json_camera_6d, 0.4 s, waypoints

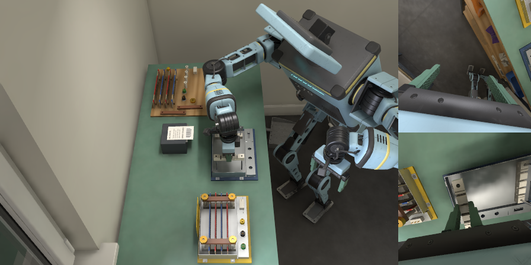R 121 97 1678, 7 65 76, 3 -76 65, 19. L 452 160 1461, 7 65 76, -64 -55 53, 110. Base. Camera 1445, -7 -65 -76
{"right": {"position": [0.121, 0.097, 1.678], "rotation": [-0.997, 0.022, 0.075, 0.032, -0.763, 0.646], "gripper": 0.019}, "left": {"position": [0.452, 0.160, 1.461], "rotation": [-0.761, 0.527, -0.378, -0.645, -0.551, 0.530], "gripper": 0.110}, "base": [0.000, 0.000, 0.000]}

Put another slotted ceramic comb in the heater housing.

{"right": {"position": [0.122, 0.110, 1.693], "rotation": [-0.997, 0.021, 0.074, 0.032, -0.763, 0.646], "gripper": 0.000}, "left": {"position": [0.453, 0.160, 1.461], "rotation": [-0.761, 0.527, -0.378, -0.645, -0.551, 0.530], "gripper": 0.110}, "base": [0.000, 0.000, 0.000]}
